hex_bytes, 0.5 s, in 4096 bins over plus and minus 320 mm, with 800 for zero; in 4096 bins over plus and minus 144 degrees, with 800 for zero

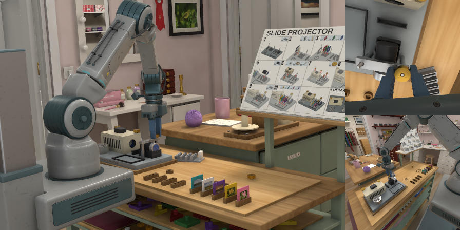R -82 390 1876, 0 100 0, 51 0 86, 25. Base. Camera 505, -1 17 99, 100 5 0

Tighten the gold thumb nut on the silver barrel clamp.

802801801805805B88FFF800800800
